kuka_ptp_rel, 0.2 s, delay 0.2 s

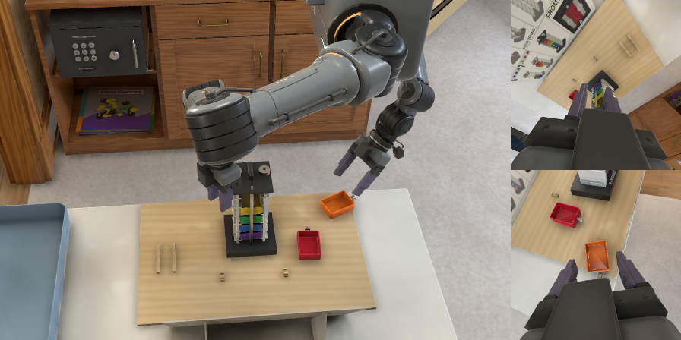R joints -49 21 -66 94 49 0 -2, -35 -20 100, 58 28 -76, 43 -90 -1, 74. L joints 101 38 -129 130 -59 -14 -151, 318 195 299, 0 0 -100, 55 -83 0, 32. Torso joints 678. Base. Camera 352 1223 1449, -8 -69 -72, -100 9 1

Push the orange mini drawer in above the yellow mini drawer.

R: PTP_REL {A1 0.22, A2 -0.55, A3 0.17, A4 -0.99, A5 -0.06, A6 0.23, A7 0.25}
L: PTP_REL {A1 0.05, A2 0.09, A3 -0.04, A4 0.02, A5 -0.03, A6 0.01, A7 -0.07}
